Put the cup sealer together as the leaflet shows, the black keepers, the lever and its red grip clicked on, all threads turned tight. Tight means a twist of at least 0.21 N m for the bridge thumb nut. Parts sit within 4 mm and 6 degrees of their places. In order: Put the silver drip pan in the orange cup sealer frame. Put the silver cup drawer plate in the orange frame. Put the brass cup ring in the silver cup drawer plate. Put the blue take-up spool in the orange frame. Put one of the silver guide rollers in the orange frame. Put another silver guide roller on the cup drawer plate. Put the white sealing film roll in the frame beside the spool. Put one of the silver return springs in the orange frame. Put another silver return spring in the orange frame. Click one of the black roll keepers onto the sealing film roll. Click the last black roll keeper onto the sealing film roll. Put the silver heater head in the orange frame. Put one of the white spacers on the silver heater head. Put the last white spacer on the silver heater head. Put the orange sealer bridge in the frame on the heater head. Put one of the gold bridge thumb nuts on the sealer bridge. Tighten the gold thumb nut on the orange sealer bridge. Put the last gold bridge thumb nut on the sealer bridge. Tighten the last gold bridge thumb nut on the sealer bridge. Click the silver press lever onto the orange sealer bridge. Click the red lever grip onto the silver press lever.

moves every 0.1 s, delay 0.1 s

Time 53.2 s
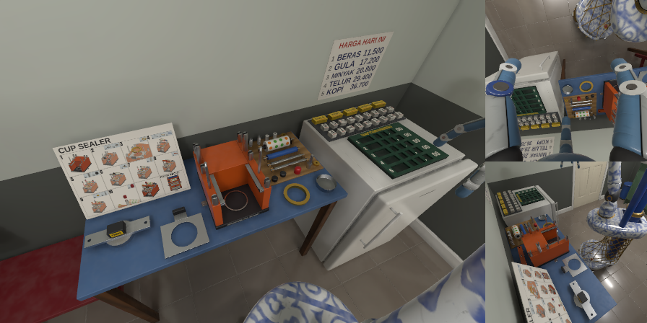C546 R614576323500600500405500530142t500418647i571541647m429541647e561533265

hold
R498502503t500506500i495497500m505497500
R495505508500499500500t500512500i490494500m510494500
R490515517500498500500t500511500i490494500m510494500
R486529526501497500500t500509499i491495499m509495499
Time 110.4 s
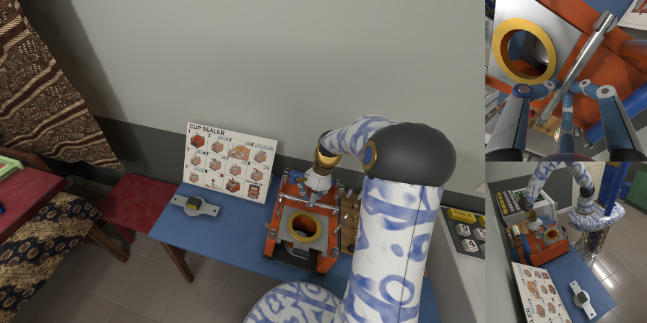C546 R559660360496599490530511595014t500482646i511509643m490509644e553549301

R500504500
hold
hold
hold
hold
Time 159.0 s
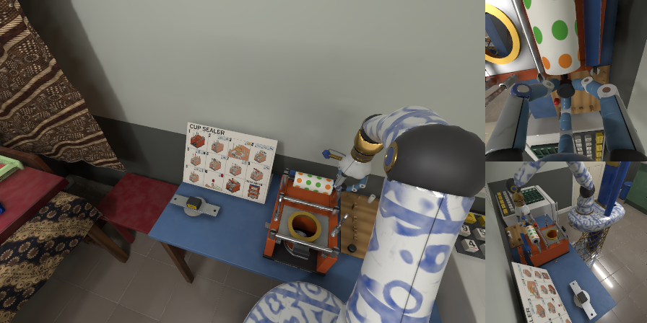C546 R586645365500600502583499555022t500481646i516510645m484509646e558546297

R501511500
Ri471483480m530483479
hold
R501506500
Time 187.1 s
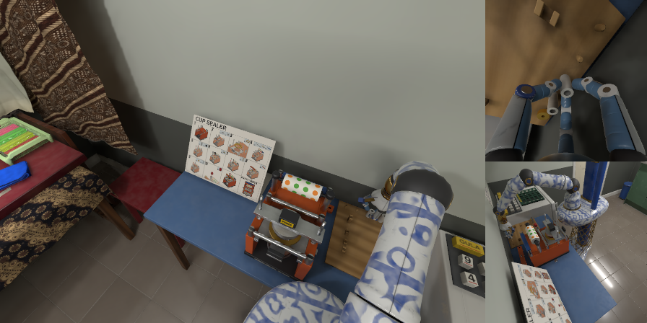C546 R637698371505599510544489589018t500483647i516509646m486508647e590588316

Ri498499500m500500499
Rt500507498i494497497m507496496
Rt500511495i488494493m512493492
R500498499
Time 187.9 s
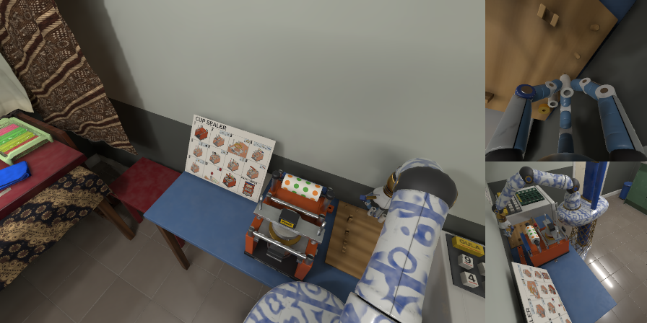C546 R636694371505599510544489589014t500485646i514508646m488506646e589583314

R479458485500498501500t500509496i489493494m513495494
R470459481499497501500t500510495i487492492m514494492
R465461479499497500500t500512494i485491491m516493491
R462463480499497500500i484491491m516492491
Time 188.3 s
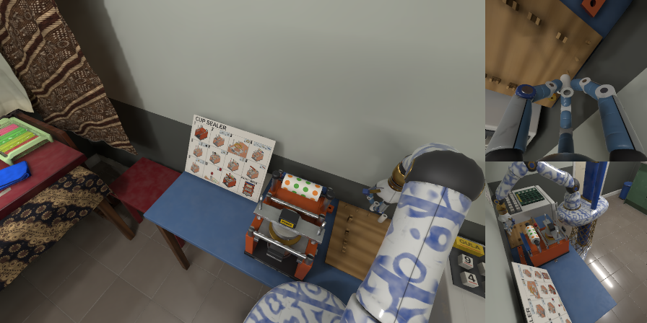C546 R628674365505599511541488590014t500485646i514508646m489506646e581565308

R461465480499496501500
R459467481499496501500
R457468483499496501500
R456469484498495501500
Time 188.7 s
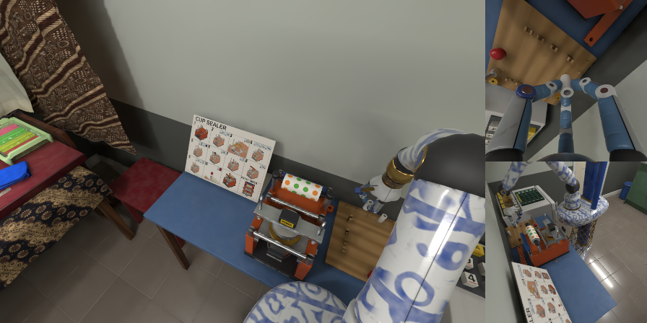C546 R611659356505599511536488592013t500485646i514508646m489506646e569548296

R455471485498495501500
R453472486499495501500
R452472488499496501500
R452473488499496500500m517493491
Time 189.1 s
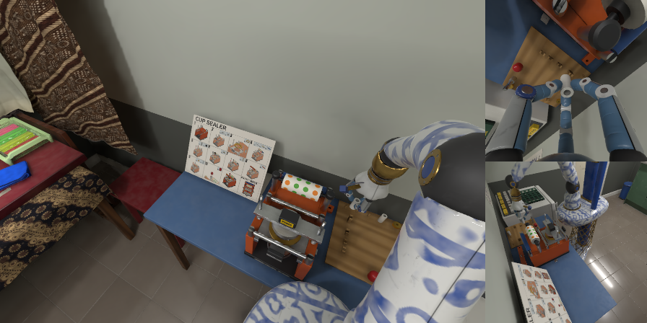C546 R591646349504599511530488595013t500485646i514508646m489506646e557538283

R451475490499495500500
R450476492499495501500
R449477494499495501500
R448478495499495501500
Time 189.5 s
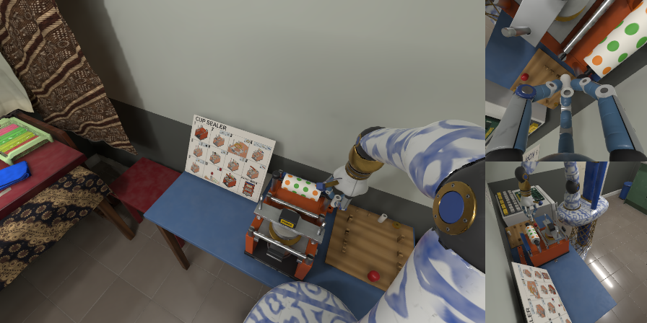C546 R570634345504599511523489597013t500485646i514508646m489506646e549533269

R447480496499496501500
R447482498499496501500
R446483501499496501500
R446485503500496501500
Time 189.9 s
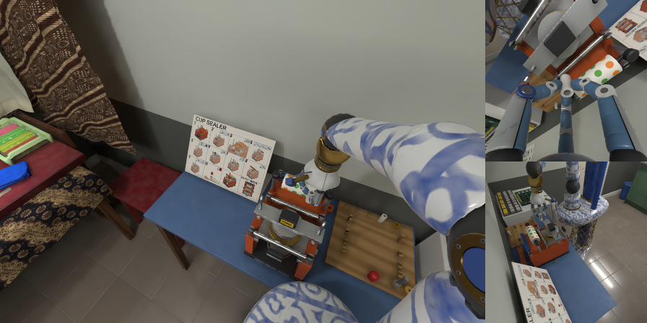C546 R547626343503599511517489598013t500485646i514508646m489506646e545531261

R445488505500497501500
R447491507500497501500
R455496509
R466502508500499501500i484492491m517494490
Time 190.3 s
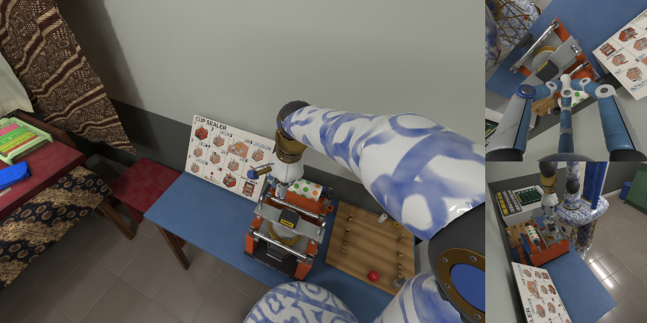C546 R524620345502599511512489599013t500485646i514508646m489506646e542531263

R480510505
R493514502t500510495i487493493m515495492
R499509500t500509496i488494494m513496493
Rt500508496m512496494
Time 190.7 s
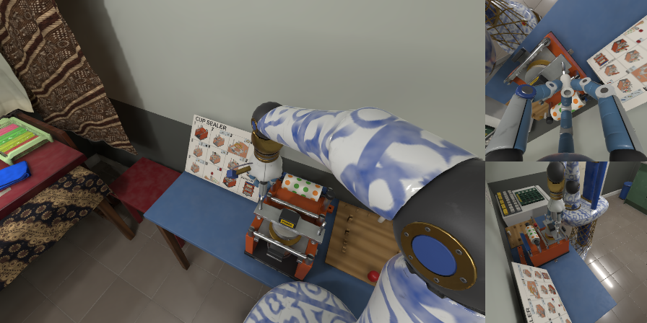C546 R514624347502599510511489599013t500485646i515508646m490507646e540533269

hold
hold
hold
hold
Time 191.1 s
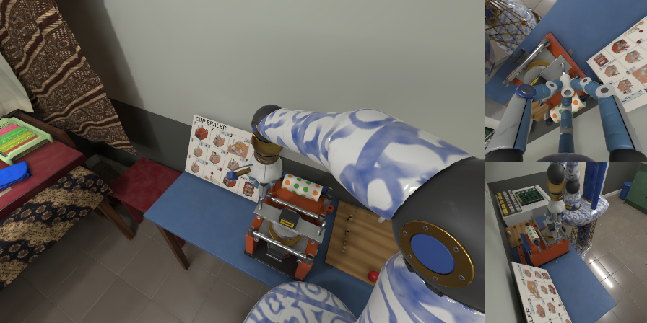C546 R514624347501599511511489599014t500485646i515508646m490507646e540533269

hold
R502502501
R503504501
R503509501499500501500
R501513500
R500515500500500500500
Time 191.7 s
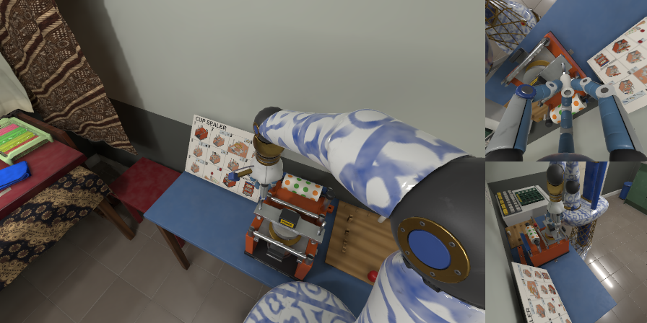C546 R515626347501599510511490599014t500485646i515508646m490507646e540533270

R500516500
R501522500
R501527500i487495494
R500528500i486494493m513495493
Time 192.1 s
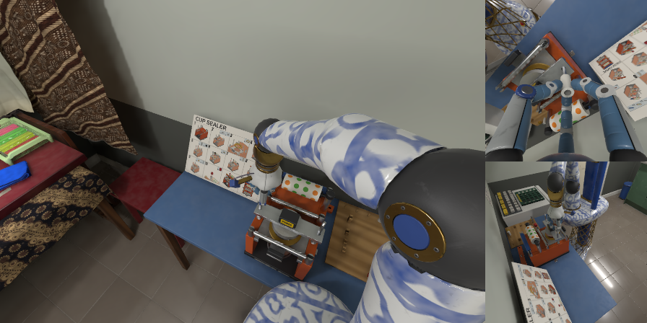C546 R515634347501599510511490599014t500485646i515508646m490507646e540534274

R500524500t501510496i485494492m515494492
R500514500t501507497i487494494m512496494
Rt501507497
hold
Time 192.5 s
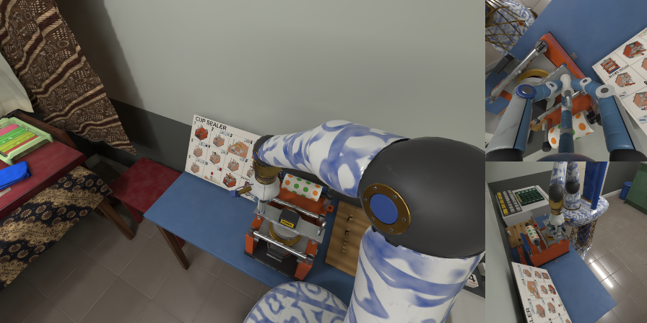C546 R515644347501600510511490599014t500485646i515509646m490507646e538536278

Ri486494493
R500500500
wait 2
R501500500t500504498i493497497m506498497
R501501500t500499500i499500500m501500500
R500500500i501500500m499500500
R500496500t500499500i501501500m499501500
R500483500t500498500i502501500m498501500
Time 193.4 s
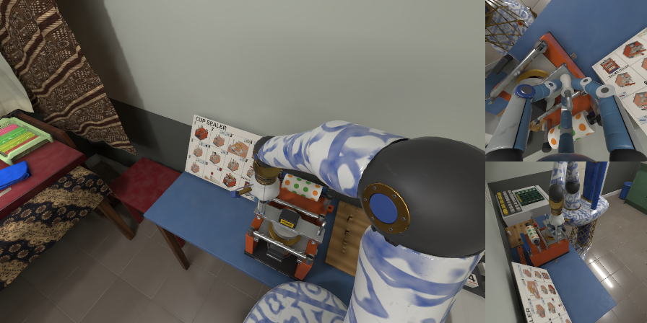C546 R515645347501599510511490599016t500484646i516509647m489508647e538536279

R502471501t500497500i502502500m498502500
R511472505t500492500i507504500m491505500
R522479511i505503500m491505500
R536487517499501500500t500495500
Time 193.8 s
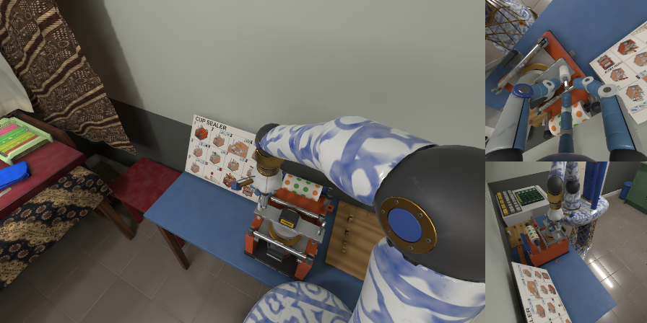C546 R517635348501599510511490599025t500479646i519511647m485510647e540534274

R547492519500503499500m496501500
R552497518500504499500t500499500
R553501517500504499500
R554504516500504498500
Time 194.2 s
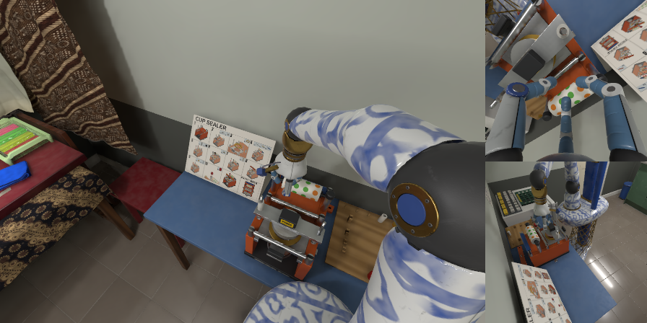C546 R533631355501599510514490599035t500475647i522513647m478513647e544535276

R554506513500504498500
R554507512500505498500
R554508511500505498500
R554510509500505498500e512509517
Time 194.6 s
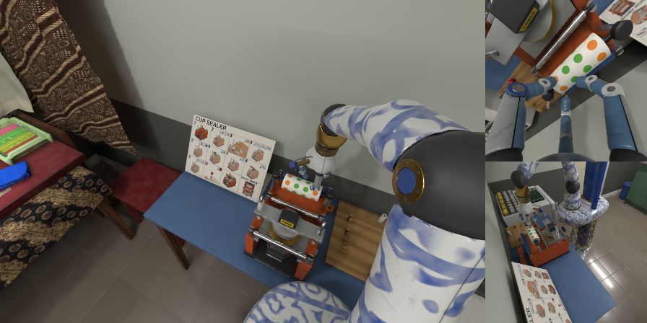C546 R559633362504600509521491597036t500474647i522513647m477513647e549537283

R554512507501505499500e513510517
R554513506501505498500
R553514506501505498500
R553516505500505498500
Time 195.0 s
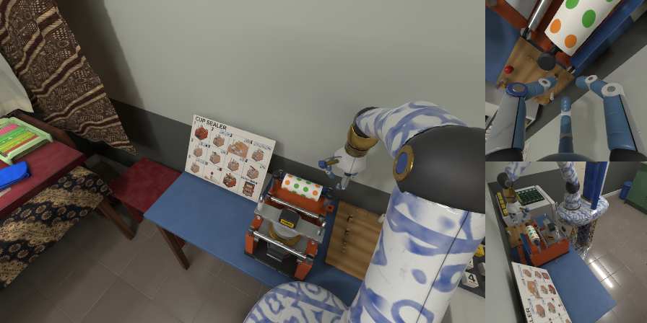C546 R583638366506599508528490596036t500474647i522513647m477513647e556542291

R552518503500505498500
R551520501501505498500
R551521500501505498500
R551523499501505498500
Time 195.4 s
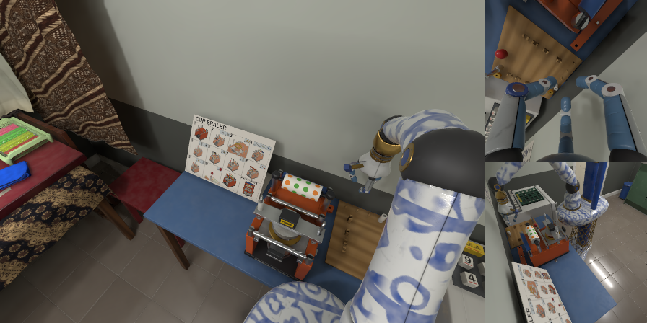C546 R604645367508599507534490594036t500474647i522513647m477513647e566549298

R550526498501504498500
R547529497501504499500
R544532496501504499500
R541537495
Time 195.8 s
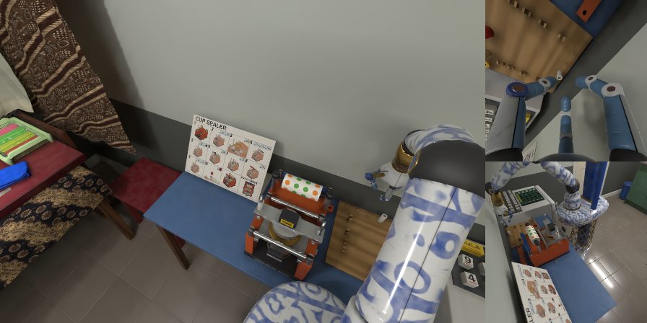C546 R626656367510599507540489591036t500474647i522513647m477513647e578559304

R536541495501502498500
R526545496
R516547497
R508541499
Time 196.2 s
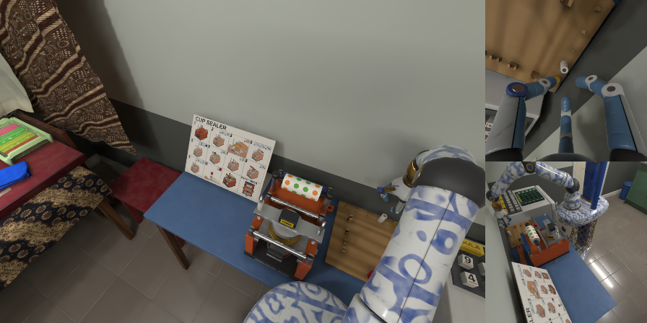C546 R644675365512599507544488589036t500474647i522513647m477513647e589573308

R502530501
R500516501
hold
R499500500500500500500
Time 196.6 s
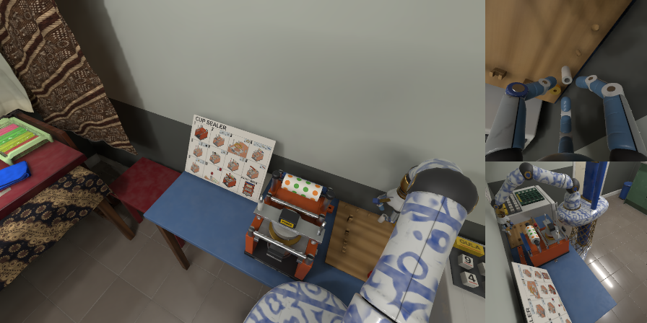C546 R646689364512599508544488589036t500474647i522513647m477513647e593581311

hold
hold
hold
R500510501t500505500i495497500m505498500
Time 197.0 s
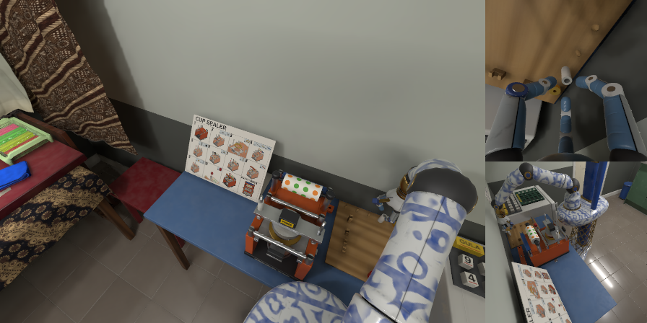C546 R646689365512599508544488589036t500474647i522513647m477513647e592581311

R501519502
R502521502t500505500i495497500m505497500
R502517501t500505500i495497500m505497500
R501509501t500505500i495497500m505497500
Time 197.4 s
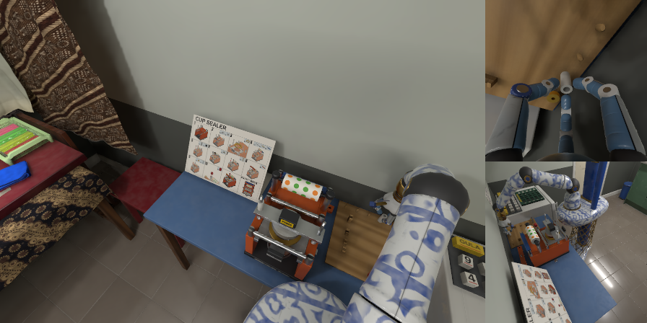C546 R647696365512599507544488589025t500480647i517510647m482510647e594586312

Rt500505500i495497500m505497500
R500500500t500505500i494496499m505497499
Rt500501500i497498499m502499499
Rt500505497i492495495m508495495
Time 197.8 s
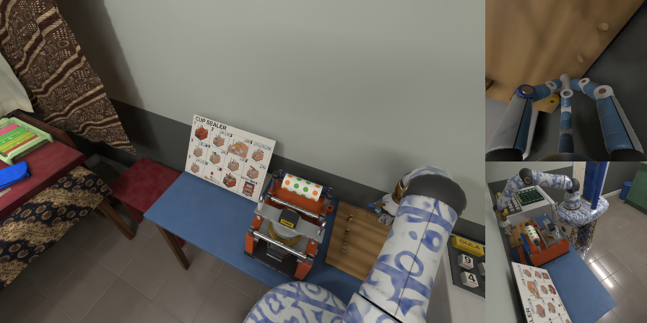C546 R647698366512599508544488589016t500484647i514508648m486508647e594588313

Rt500510494i486491491m514492492
Rt500513493i483490489m517491490
hold
R500497500
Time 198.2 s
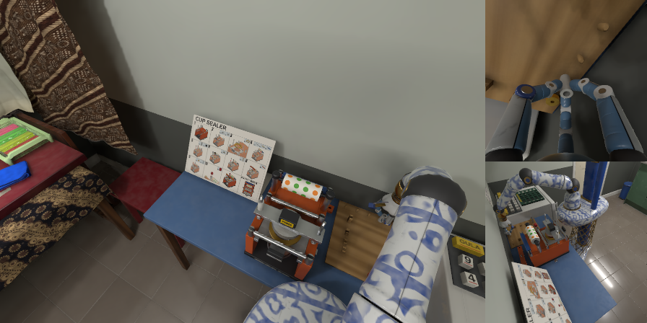C546 R647698365512599508544488589014t500485646i513507647m487507646e594588313

R500486500
R499473499
R494463496
R488459493500500501500
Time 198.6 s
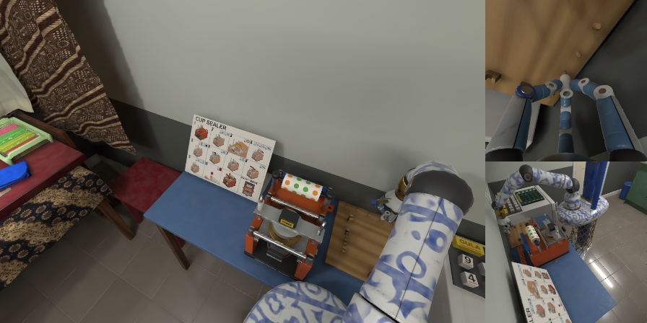C546 R647692365512599508544488589014t500485646i513507647m487507646e593584312

R479458488
R471459483
R466461481
R464462481
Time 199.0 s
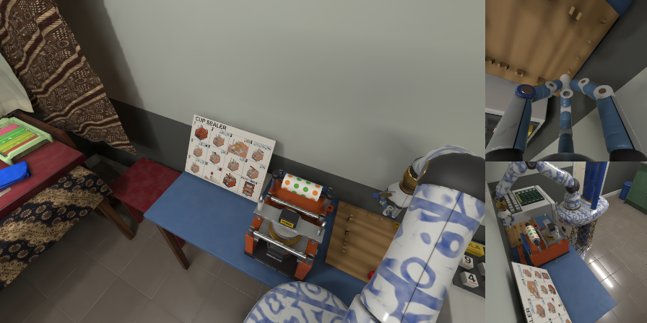C546 R637672359512599508544487589014t500485646i513507647m487507646e586566305

R463463481
R462465480499501500500
R461467480499504501500
R460467481499508501500
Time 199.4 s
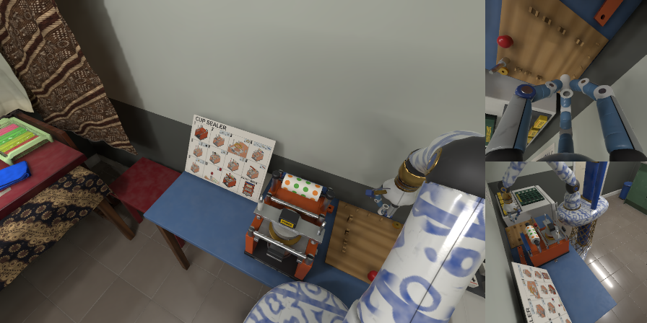C546 R620656351513599509545487588014t500485646i513507647m487507646e572549295

R459468481498512501500
R458469481498514501500
R457470481499515501500
R457471482499516501500i484490490m516493491
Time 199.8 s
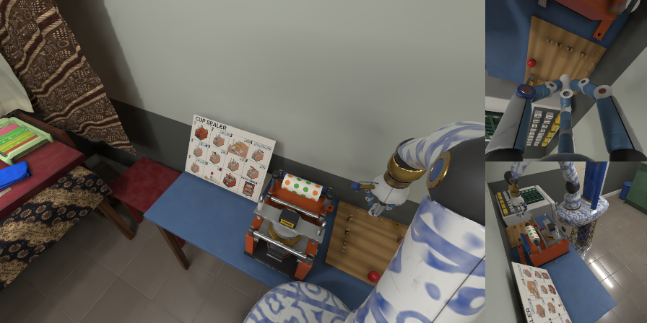C546 R605644343513599506558487581014t500485646i513507647m487507646e559538282

R456472482499517501500
R456473482499517501500
R455474483499516501500
R454475483499516500500
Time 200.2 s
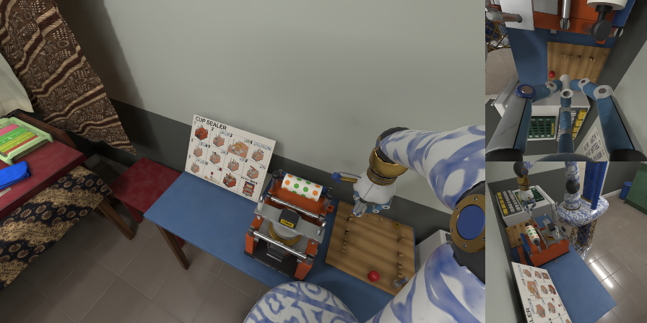C546 R584630334514599503577487562014t500485646i513507647m487507646e550532266

R452477484499515500500
R453480485499513501500
R462487488499510501500
R471496491499507500500
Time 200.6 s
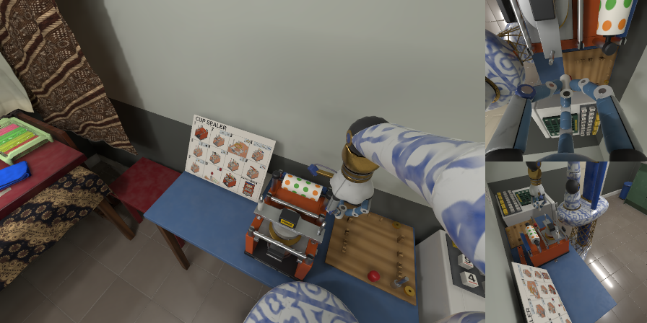C546 R564621327515599500588487545014t500485646i513507647m487507646e547530252

R483506496499504500500
R493512499
R499509500
hold
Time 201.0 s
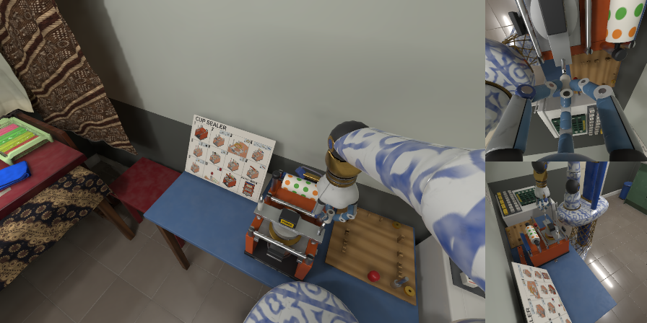C546 R558624325515599499591487540014t500485646i513507647m487507646e546530251

hold
R500500500
hold
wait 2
R500501500501500503500
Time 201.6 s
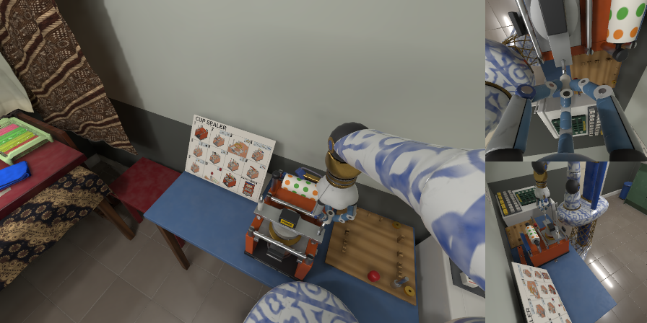C546 R558624325515599499591487540014t500485646i513507647m487507646e546530251

R500503501502500505500
R500508500i484489490m516494492
R500513500
R500516500
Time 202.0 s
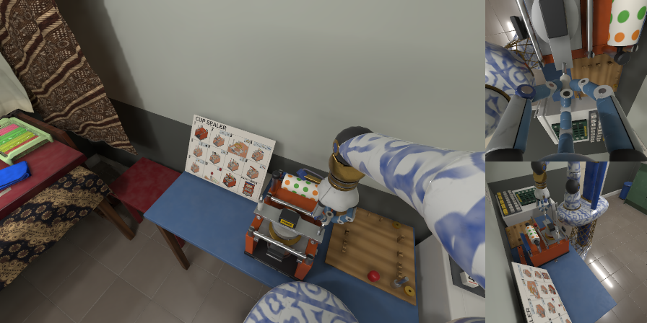C546 R557627325510599500591490540014t500485646i513507647m488507646e546530251

R501517500
R501522500
R500528500
R500528500
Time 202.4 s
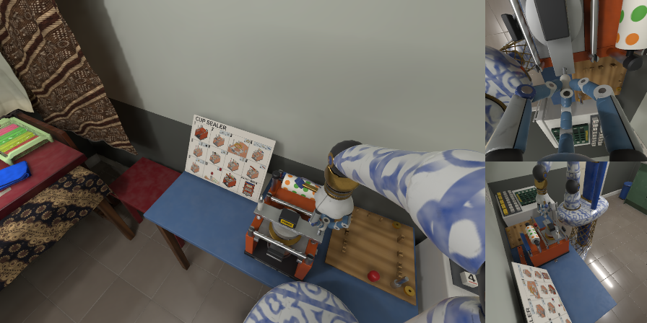C546 R558634325510599500591490540014t500485646i513507647m488508646e546530256

R500524499i483491490m515492492
R500514499
hold
R500500500
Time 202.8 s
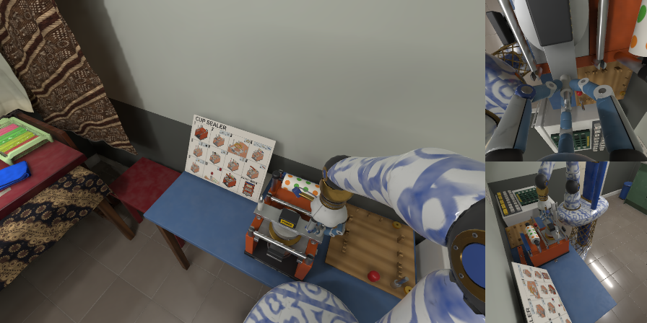C546 R558645325510599500591490540014t500485646i513507647m488507646e546531262

hold
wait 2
Rt500509495i487493492m511494494
R501501500t500503499i495497498m504498498
R500500500t500499500i501500500m499500500
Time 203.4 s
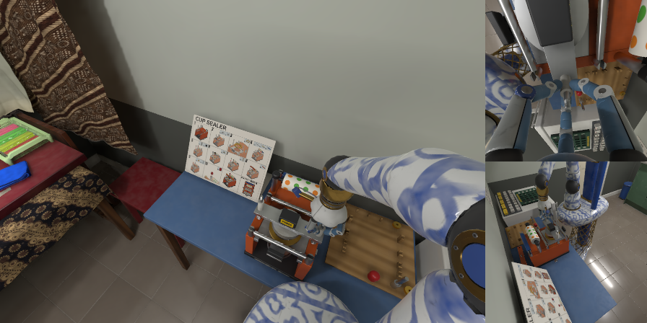C546 R557645325510599500591490540014t500485646i513507647m487507646e546531262

R500496500t500499500i501500500m499501500
R500482500t500498500i501501500m499501500
R501465501t500498500i501501500m498501500
R502455507t500494500i506503500m495503500
